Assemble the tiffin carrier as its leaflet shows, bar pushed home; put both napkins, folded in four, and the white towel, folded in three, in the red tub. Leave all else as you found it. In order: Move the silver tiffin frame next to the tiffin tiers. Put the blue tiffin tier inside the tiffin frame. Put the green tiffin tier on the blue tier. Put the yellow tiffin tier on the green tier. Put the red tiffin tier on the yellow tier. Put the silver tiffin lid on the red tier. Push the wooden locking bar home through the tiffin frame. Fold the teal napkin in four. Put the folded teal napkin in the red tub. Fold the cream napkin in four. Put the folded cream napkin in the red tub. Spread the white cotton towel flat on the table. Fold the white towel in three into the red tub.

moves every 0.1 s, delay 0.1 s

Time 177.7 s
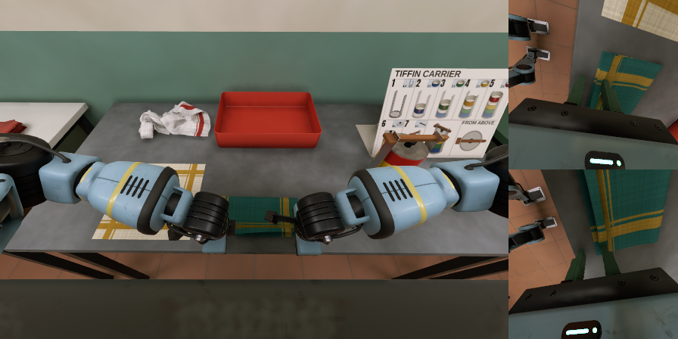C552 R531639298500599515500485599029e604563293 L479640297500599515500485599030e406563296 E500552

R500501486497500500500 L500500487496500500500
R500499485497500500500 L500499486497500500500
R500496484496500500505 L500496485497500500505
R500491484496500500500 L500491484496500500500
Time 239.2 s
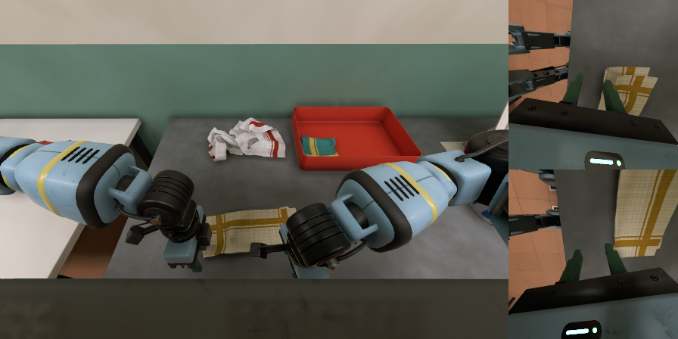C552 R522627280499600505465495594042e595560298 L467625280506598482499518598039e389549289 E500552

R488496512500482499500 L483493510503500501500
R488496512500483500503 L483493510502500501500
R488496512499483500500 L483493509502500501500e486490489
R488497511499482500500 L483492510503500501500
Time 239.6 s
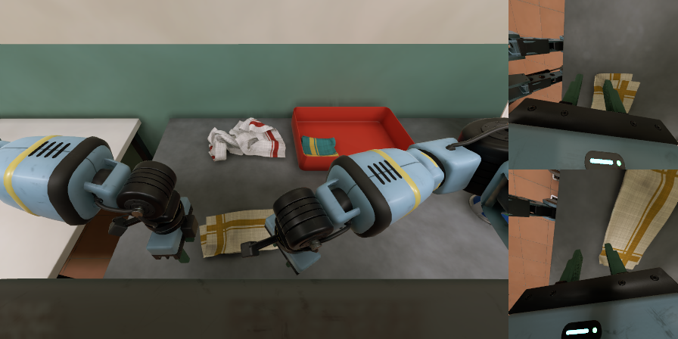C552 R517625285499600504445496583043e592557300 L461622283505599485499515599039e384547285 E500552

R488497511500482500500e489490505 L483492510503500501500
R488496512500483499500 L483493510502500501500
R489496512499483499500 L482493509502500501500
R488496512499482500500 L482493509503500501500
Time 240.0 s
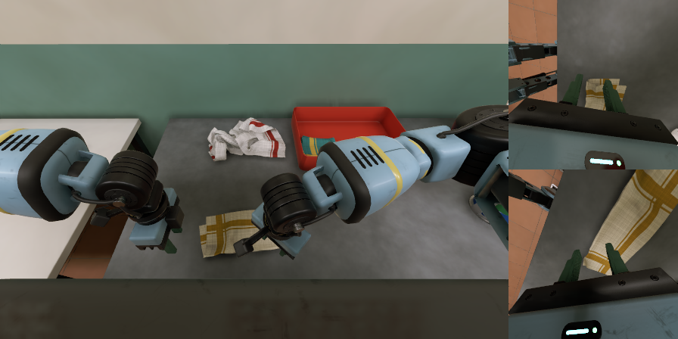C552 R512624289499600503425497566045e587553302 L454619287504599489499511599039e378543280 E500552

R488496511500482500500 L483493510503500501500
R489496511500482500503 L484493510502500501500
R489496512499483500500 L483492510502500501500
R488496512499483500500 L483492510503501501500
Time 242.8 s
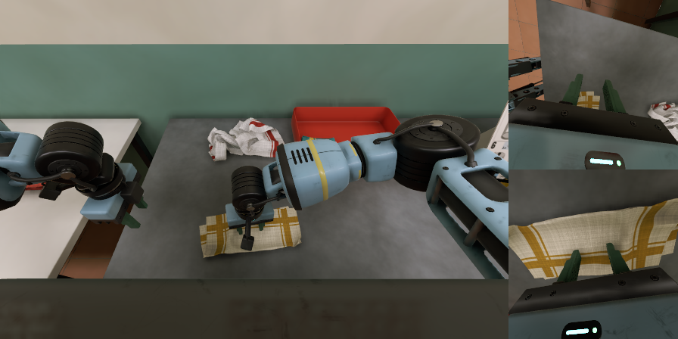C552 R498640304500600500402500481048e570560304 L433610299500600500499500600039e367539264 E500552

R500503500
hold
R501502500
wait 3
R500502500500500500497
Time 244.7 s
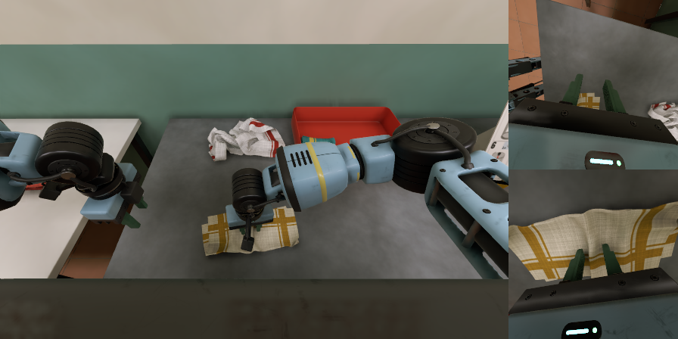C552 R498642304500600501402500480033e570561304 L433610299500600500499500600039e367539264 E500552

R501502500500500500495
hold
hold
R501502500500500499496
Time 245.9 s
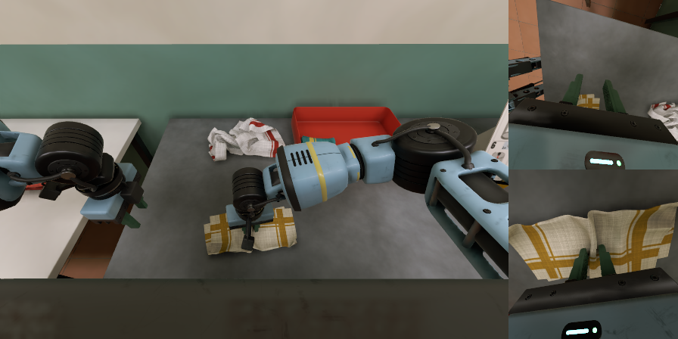C552 R498642304500600500402500480017e570561304 L433610299500600500499500600039e367539264 E500552

R501502500500500500500
hold
R501502499500500500496
hold
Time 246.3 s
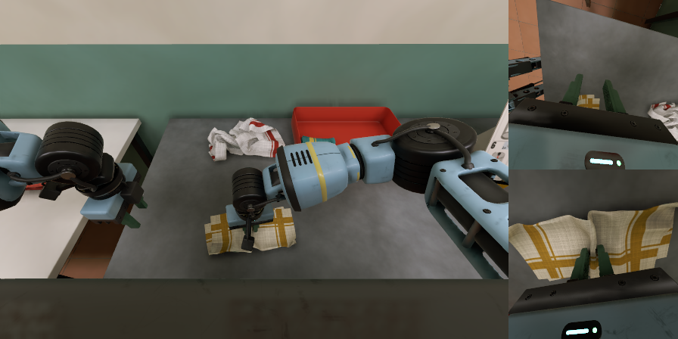C552 R498642304500600501402500480013e570561304 L433610299500600500499500600039e367539264 E500552

hold
hold
R501502500500500499493
R501502500500500499493
R500502500500500500495
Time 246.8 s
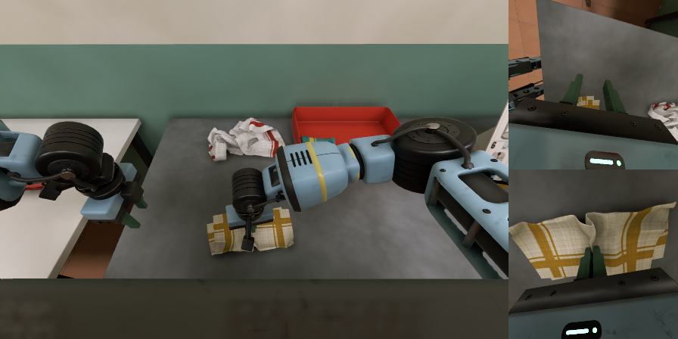C552 R498642304500600501402500480002e570561304 L433610299500600500499500600039e367539264 E500552

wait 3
L500500501
hold
hold
L500500500
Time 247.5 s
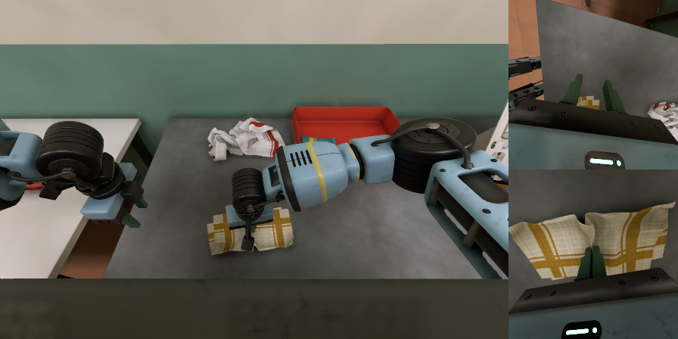C552 R498642304500600501402500480002e570561304 L433610299500600500499500600039e367539264 E500552

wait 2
R501498500
R501494500
R500487500
R500482500
R500479500
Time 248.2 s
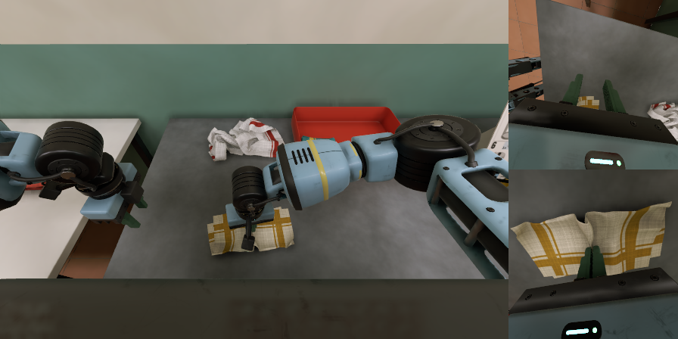C552 R498638304500600501402500480002e571558304 L433610299500600500499500600039e367539264 E500552

R500478500
R500477500
R499477500
R500478500
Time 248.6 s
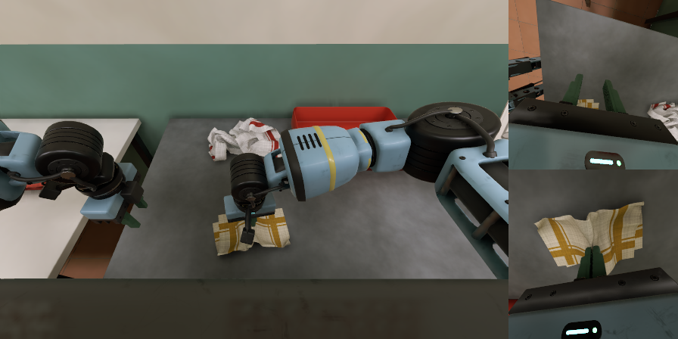C552 R498629304500600501402500480002e572554305 L433610299500600500499500600039e367539264 E500552

R500478500
R500478500
R500477501
R501478502
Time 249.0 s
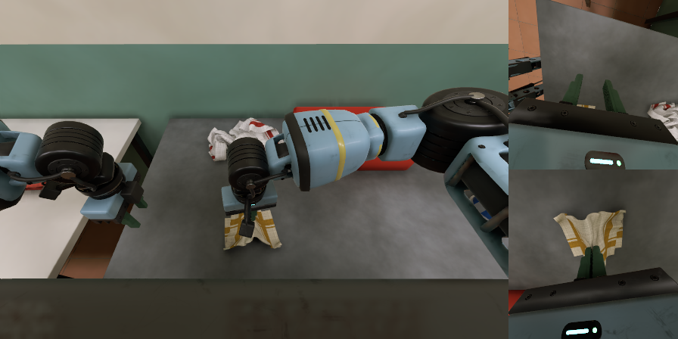C552 R498619304500600501402500480002e573548305 L433610299500600500499500600039e367539264 E500552

R502478502500501500500
R504477503
R506475506500502500500e506483499
R509475509499505499500
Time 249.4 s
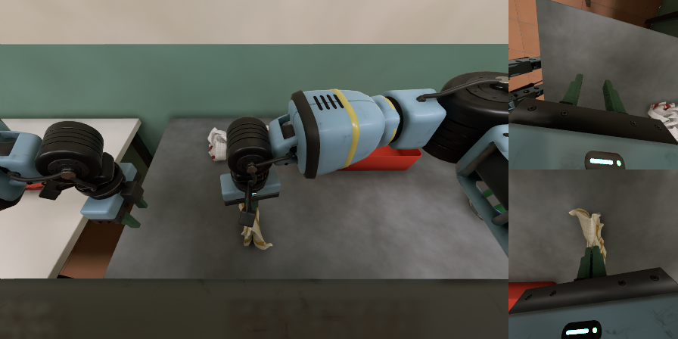C552 R499609305500600501402500480002e575543305 L433610299500600500499500600039e367539264 E500552

R512473513500507500500
R515473515500507500500
R516475515500507500500
R515476515500507500500
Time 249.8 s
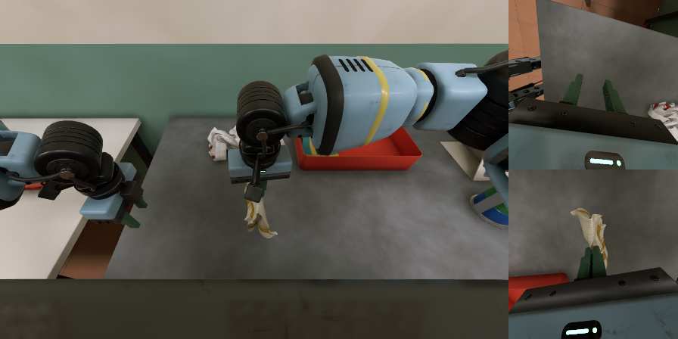C552 R504598310500600501401500489002e580536304 L433610299500600500499500600039e367539264 E500552

R514478515500507500500
R511483511500505500500
R507489506500503499500
R504495503
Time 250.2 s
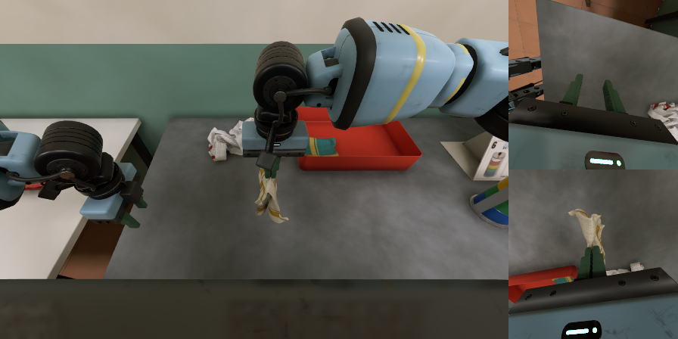C552 R510588316500600500400500498002e586532302 L433610299500600500499500600039e367539264 E500552

hold
hold
hold
hold
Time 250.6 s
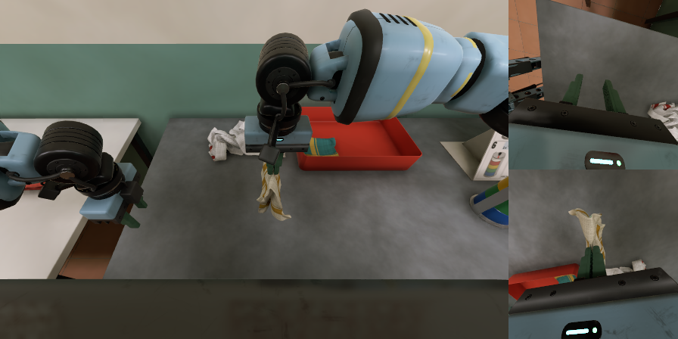C552 R511587317501600501400501499002e586531302 L433610299500600500499500600039e367539264 E500552

hold
B502498500
B505493500
B509487500
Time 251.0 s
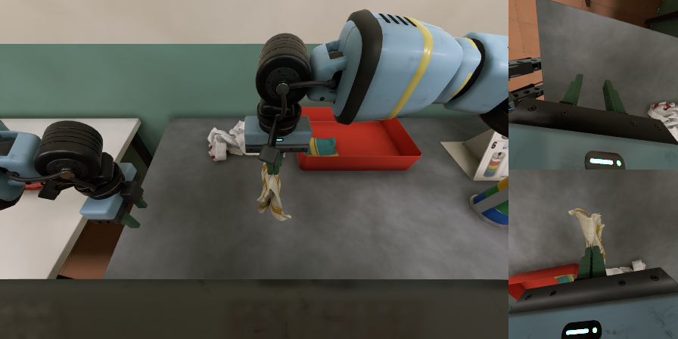C552 R511587317501600501400501499002e586531302 L433610299500600500499500600039e367539264 E500552

B513481500
B516476500
B519471500
B521468500
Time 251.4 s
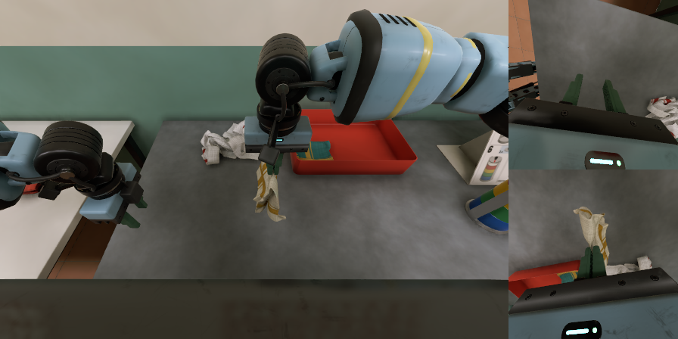C552 R511587316501600501400501499002e586531302 L433610299500600500499500600039e367539264 E500552

B523466500
B524465500
B524465501
B524465501
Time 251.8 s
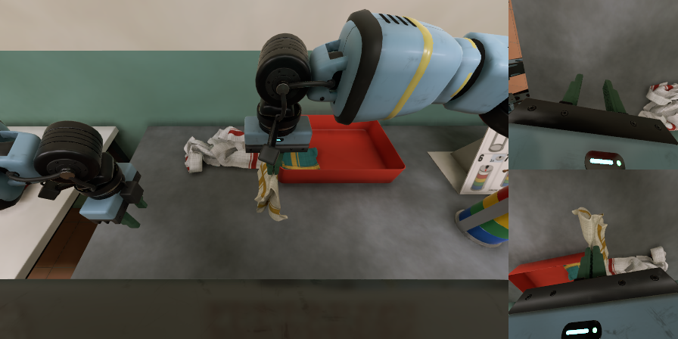C552 R511587316501600501400501499002e586531302 L433610299500600500499500600039e366539264 E500552

B523467500
B520470500
R499500500 B518473500
B515477500
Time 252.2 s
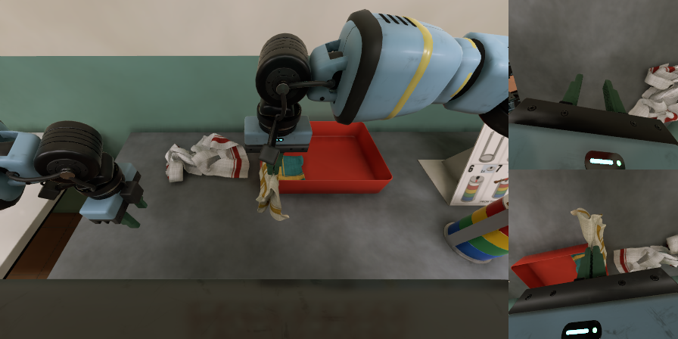C552 R511587316500600500400500499002e585531301 L433610298500600499499501600039e366539263 E500552

B512482500
B508488500
B504494500
hold
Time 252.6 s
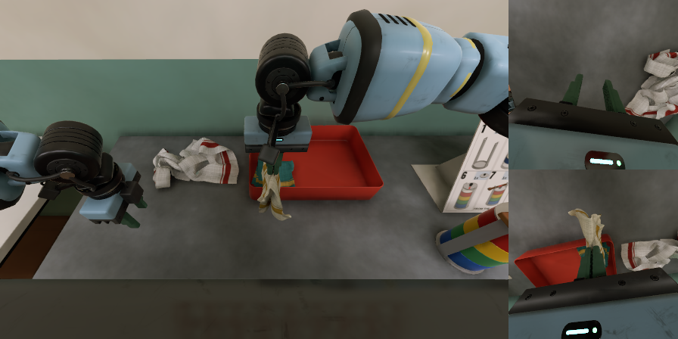C552 R510587316500600500400500499002e585531301 L433610298500600499499501600039e366539264 E500552

hold
hold
hold
hold
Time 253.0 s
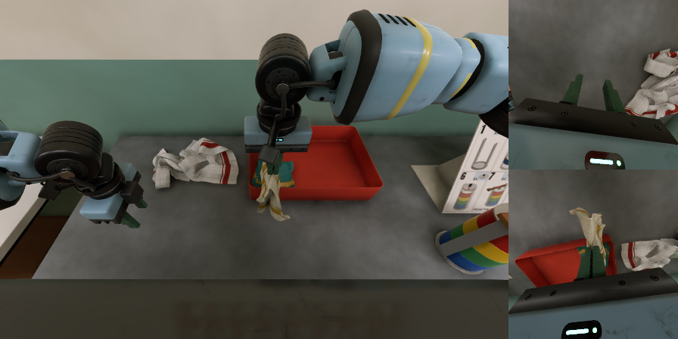C552 R511587317501600501400501499002e586531302 L433610299500600500499500600039e367539264 E500552

hold
hold
hold
hold
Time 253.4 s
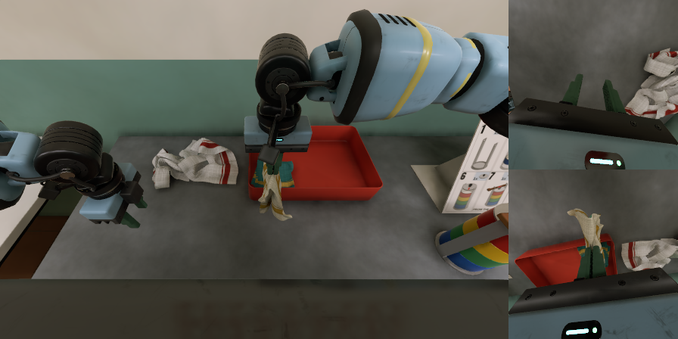C552 R511587317501600501400501499002e586531302 L433610299500600500499500600039e367539264 E500552

hold
hold
hold
hold
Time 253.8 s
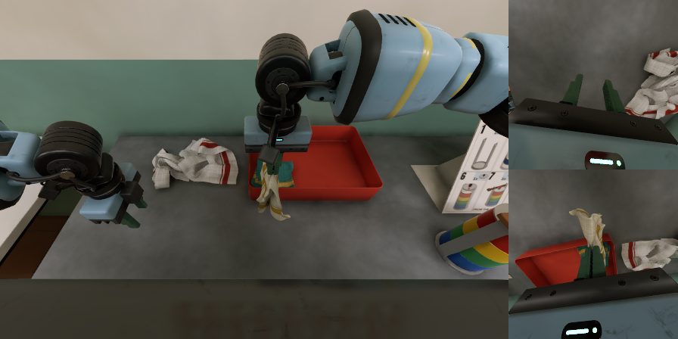C552 R511587317501600501400501499002e586531302 L433610299500600500499500600039e367539264 E500552

hold
hold
hold
hold
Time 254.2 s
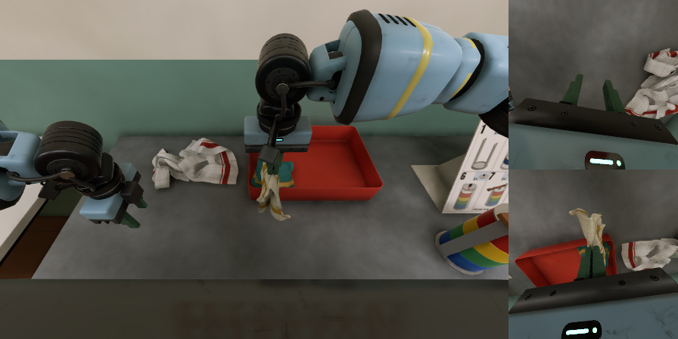C552 R511587317501600501400501499002e586531302 L433610299500600500499500600039e367539264 E500552

R506500504
R513500508500501500500
R525500515500502500500
R534499522500503500500
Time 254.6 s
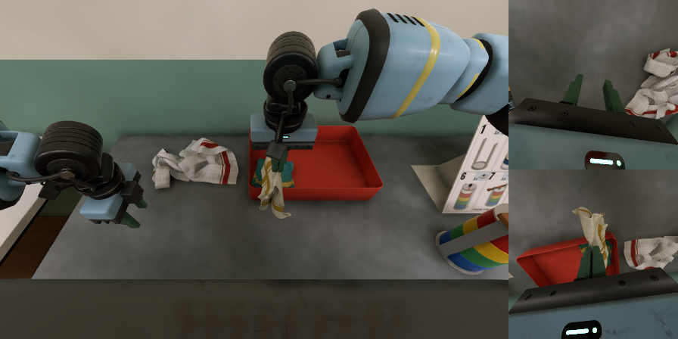C552 R515587319501600501400501500002e588531301 L433610299500600500499500600039e367539264 E500552

R540499526500503500500
R541499526500503500500
R542499526500503500500
R542499527500503500500
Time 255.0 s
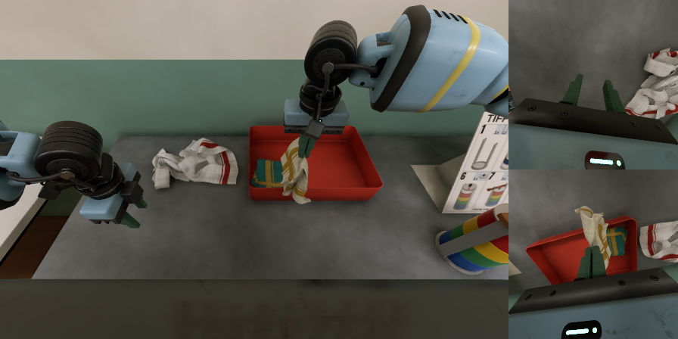C552 R534587331500600500400500505002e602533296 L433610299500600500499500600039e367539264 E500552

R542499527500503500500e518500490
R541500526500503500500e516499490
R542500525500504500500
R543499524500504500500
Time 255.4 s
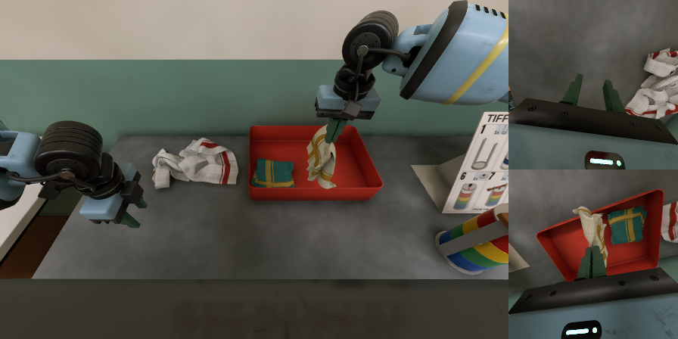C552 R550587342500600500400500509002e608534293 L433610299500600500499500600039e367539264 E500552

R544500522500503500500
R545500519501503499500
R545501515501503499500
R543502513500502500500
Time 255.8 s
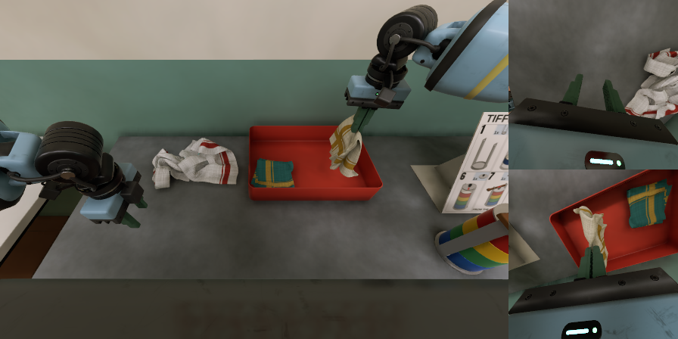C552 R569587351500600500401500514002e614535289 L433610299500600500499500600039e367539264 E500552

R543502510500502500500
R544502508500502500500
R545502507500502500500
R545503506500502499500e509498491
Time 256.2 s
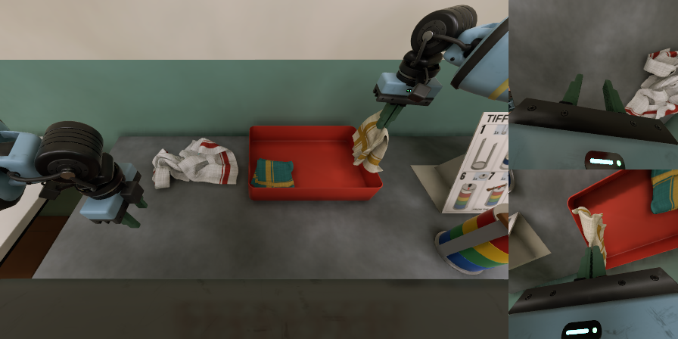C552 R591588355499600500401499517002e620537284 L433610299500600500499500600039e367539264 E500552

R544503505500502499500
R543504506
R535511505500501500500
R526518504
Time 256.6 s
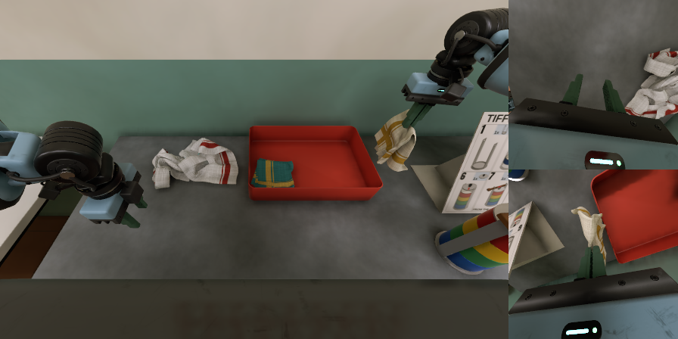C552 R607589357500600500402500519002e622537282 L433610299500600500499500600039e367539264 E500552

R516523502501499499500
R506525501501497499500
R496521500500497498500
R488517500499497496500
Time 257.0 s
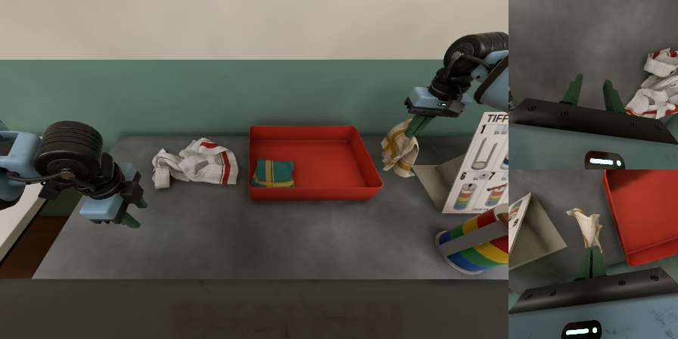C552 R613599358501600500401501517002e623541282 L433610299500600500499500600039e367539264 E500552

R482511499500496494500
R480508498500496494500
R480506498500497494500
R481505498499497495500
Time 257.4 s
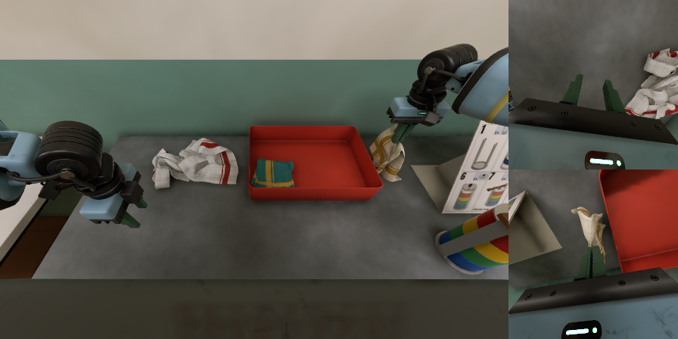C552 R605604358509600500401509511002e621543283 L433610299500600500499500600039e367539264 E500552

R488503499
hold
hold
hold
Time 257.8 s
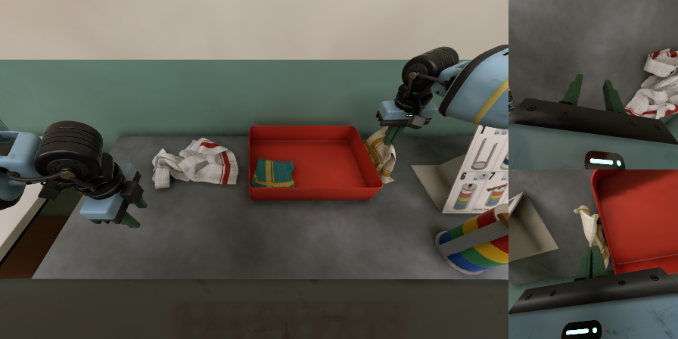C552 R601605357513599500401513509002e619543285 L433610299500600500499500600039e367539264 E500552

R492504499500499497500
R484507499500497495500
R481508499500497494500
R484507499500498494500
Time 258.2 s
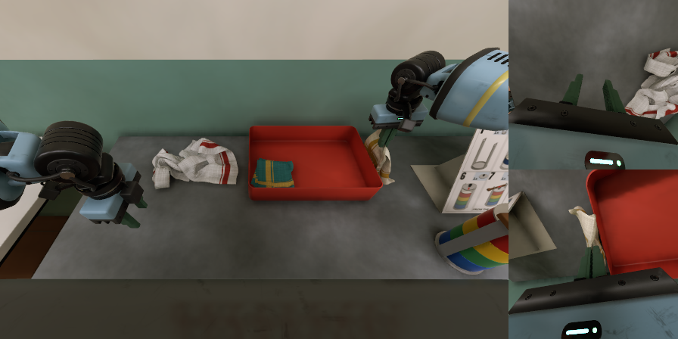C552 R597607357517599500402517507002e618543286 L433610299500600500499500600039e367539264 E500552

R485508498499498494500
R486508498499498494500
R486508498500498495500
R486509498500498495500
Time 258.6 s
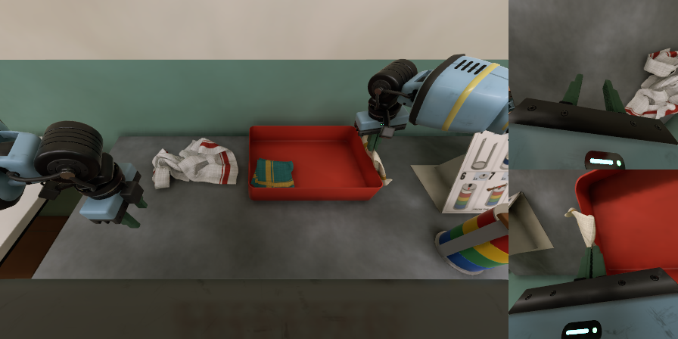C552 R589611356527596500404527503002e612544290 L433610299500600500499500600039e367539264 E500552

R487510498499498494500
R487510499499498494500
R487510499500498494500
R487510499500499494500
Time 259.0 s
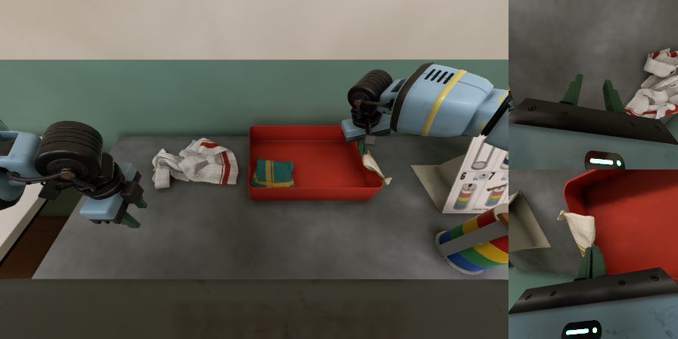C552 R584615355535594500406535500002e607546294 L433610299500600500499500600039e367539264 E500552

R488509499500499495500
R488509499500499496500e487501507
R488509499500500496500
R489509499500500496500
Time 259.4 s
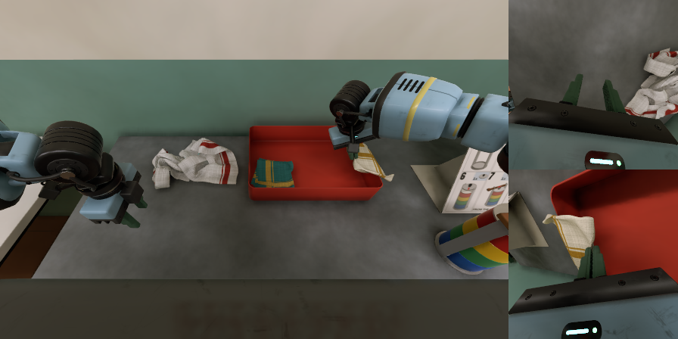C552 R579619355541591501409541499002e603547296 L433610299500600500499500600039e367539264 E500552

R489510498500500496500
R489510499500500496500
R489510499500500496500
R489509499500500495500
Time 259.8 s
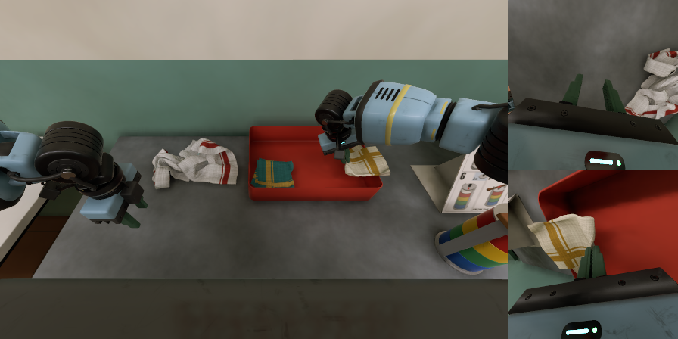C552 R573624355547588500412547499002e595550299 L433610299500600500499500600039e367539264 E500552

R490509499500500495500
R490510499500500496500
R490510499500500497500
R490509499500500498500
